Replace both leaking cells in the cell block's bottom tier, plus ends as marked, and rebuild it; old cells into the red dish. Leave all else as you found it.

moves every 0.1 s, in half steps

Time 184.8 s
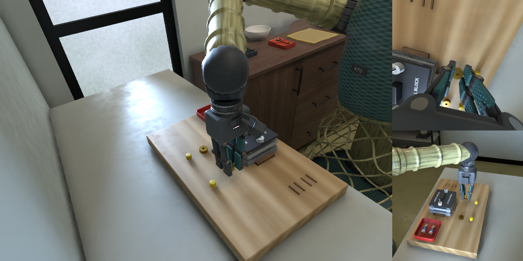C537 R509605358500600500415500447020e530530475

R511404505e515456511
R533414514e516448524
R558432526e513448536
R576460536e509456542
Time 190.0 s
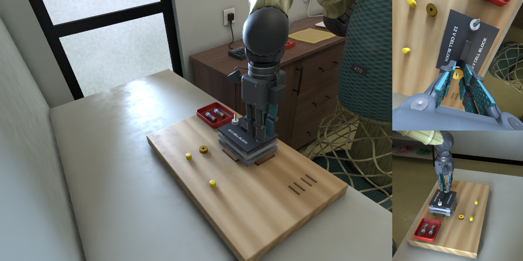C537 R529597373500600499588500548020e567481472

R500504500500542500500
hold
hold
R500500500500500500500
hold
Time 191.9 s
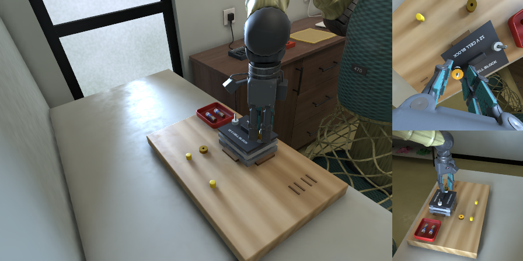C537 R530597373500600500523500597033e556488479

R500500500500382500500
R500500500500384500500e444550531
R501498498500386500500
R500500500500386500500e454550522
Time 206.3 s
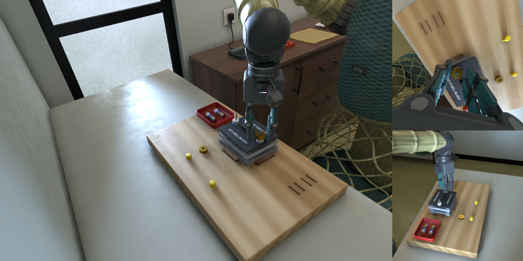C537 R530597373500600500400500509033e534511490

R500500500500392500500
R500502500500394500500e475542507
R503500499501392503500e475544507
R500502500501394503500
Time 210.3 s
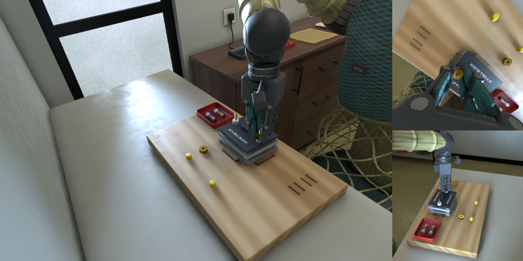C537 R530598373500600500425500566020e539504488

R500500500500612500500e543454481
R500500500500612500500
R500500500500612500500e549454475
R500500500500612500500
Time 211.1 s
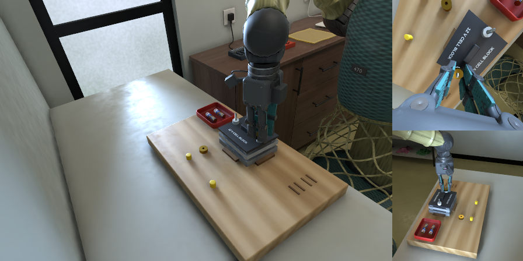C537 R529598373500600499575501567020e561485476

R502500501502574501500
R500500500500530500500
R500500500500506500500
hold
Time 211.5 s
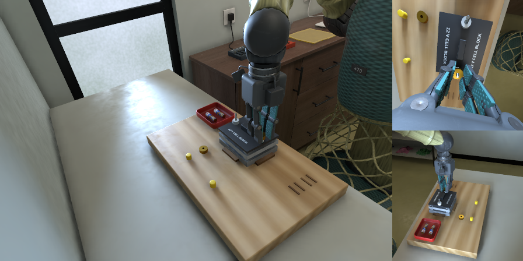C537 R529598373500600500592500538020e567482472

R500500500500498500513
R500500500500488500500
R500498500500470500500
R500498500500438500500e462520523
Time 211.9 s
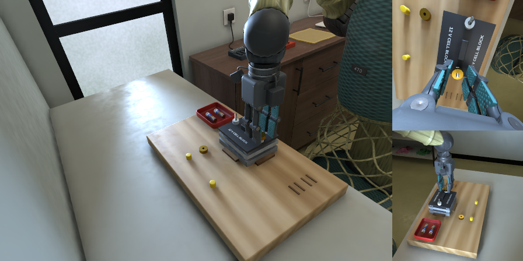C537 R529597373500600500588500548033e565482473

R500498500500404500500
R500500500502386501500e435542538
R500498500502380501500
R500500500500382500500e438550535
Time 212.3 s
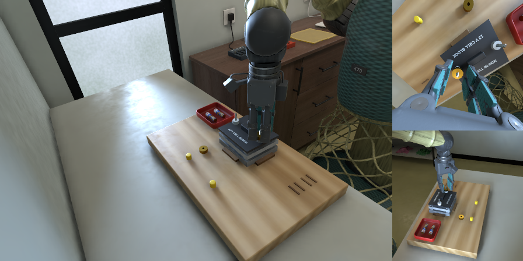C537 R530597373500600500527500596033e553490481

R500500500500382500500
R500500500500384500500e448552526
R501500498500386500500
R500502500500386500500e455552520
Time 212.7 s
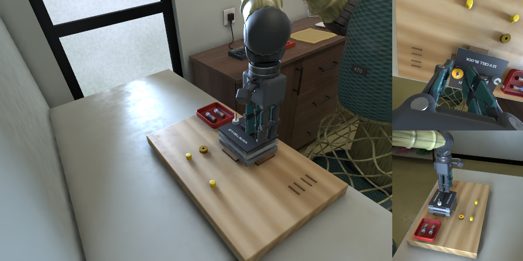C537 R530597373500600500443500582033e542501487

R500500500502388501500e458550517
R500500500502390501500
R503500499500390500500e469546513
R503500499500392500500
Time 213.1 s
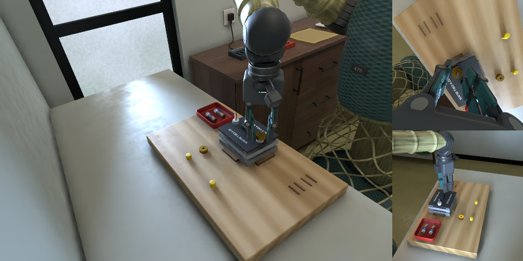C537 R530597373500600500401500513033e534511490

R499502502500392500500e472546510
R500500500502392501500e473546508
R500502500502392501500
R500500500500392500500e481538505
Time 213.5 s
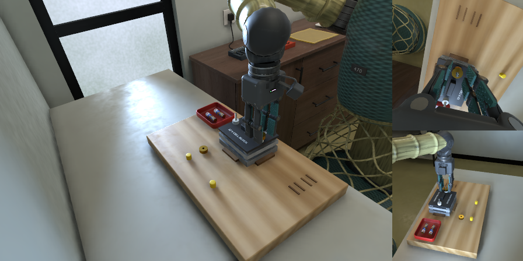C537 R530597373500600500422500437033e528520492

R502500501500392500500e480540507
R500500500500392500500e481538503
R501500498500394500500e484536502
R503502499500396500500
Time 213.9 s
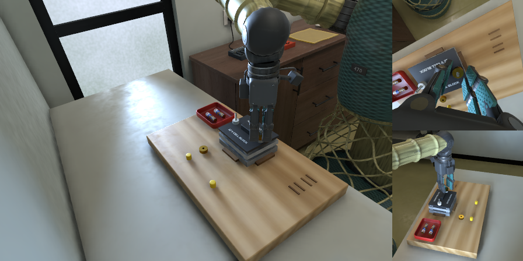C537 R530597373500600500491500400033e524529493

R500500500499396502500e488532502
R500500500499396502500
R500500500502398501500e489532500
R500500500502398501500
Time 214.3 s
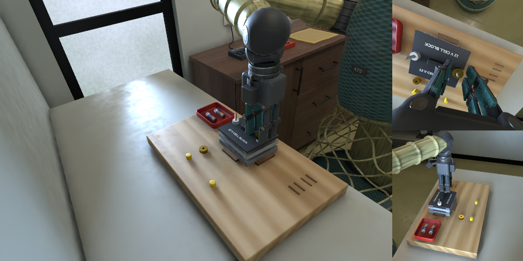C537 R530597373500600500564500423033e522535493

R500504500500402500500e490528498
R502502501500436500500
R500502500500476500500
hold
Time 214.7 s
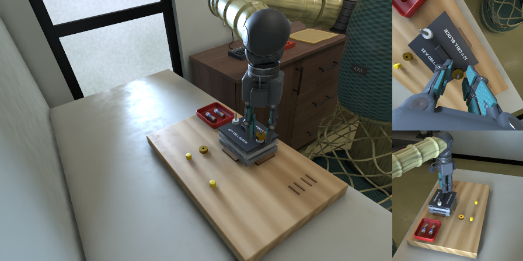C537 R530598373500600500592500462033e521539493

hold
R501498498500500500467
hold
R502500501
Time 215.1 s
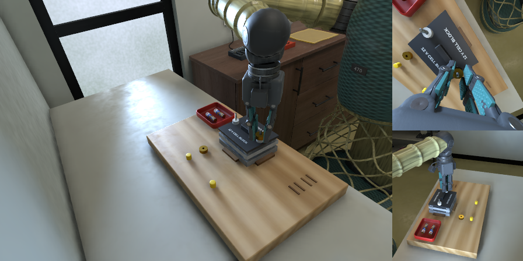C537 R530598373500600500593500462020e521539493

hold
R500500500500506500500
R500500500500540500500e503494499
R500500500500578500500
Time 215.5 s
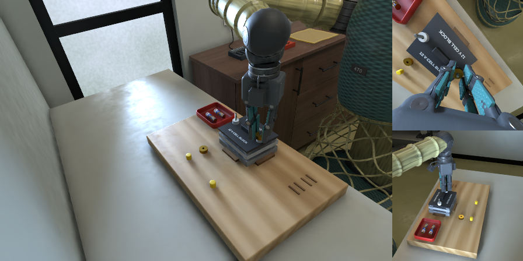C537 R530598373500600500583500444020e521538493

R500500500500598500500e509474499
R500500500500602500500e508476501
R500500500500604500500
R500500500500604500500e511470500
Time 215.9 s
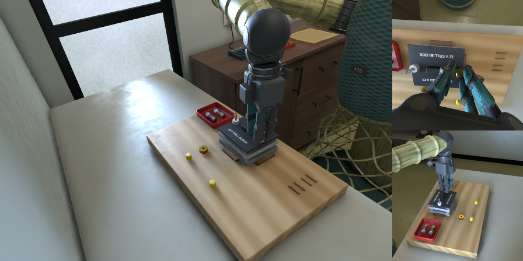C537 R530598373500600500521500402020e523532493

R500500500500604500500
R500500500498606499500e513468499
R500500500498608499500e513468499
R500500500500608500500e517466496
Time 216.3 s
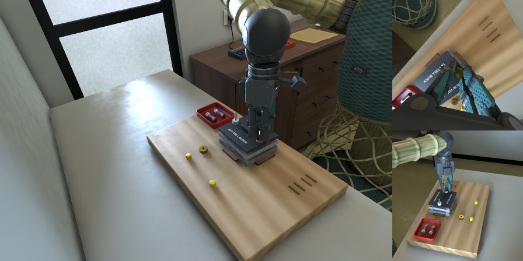C537 R530598373500600500444500417020e526525493

R500500500500608500500
R500500500500608500500e520462493
R500500500500608500500
R500500500500608500500e523460492
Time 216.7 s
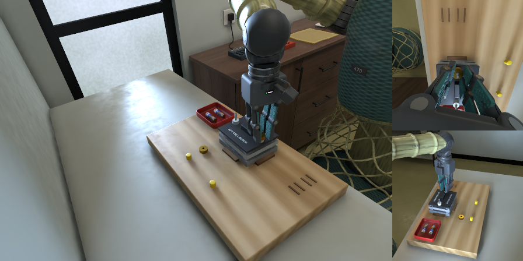C537 R530598373500600500401500483020e531516491

R500500500500608500500
R500500500500608500500e528458490
R500500500500608500500
R500500500500608500500e534456486
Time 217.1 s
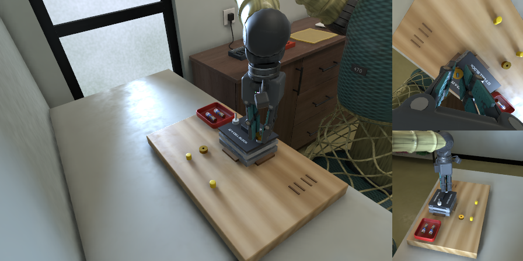C537 R530598373500600500420500560020e537507489

R500500500500596500500
R500500500500576500500e527468487
R500500500500566500500
R500500500500562500500e524474488
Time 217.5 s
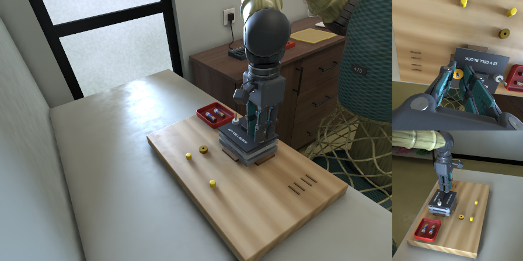C537 R530598373500600500466500594020e543500486

R500500500500560500500
R500500500500560500500
R500500500500562500500e525474486
R500500500500562500500
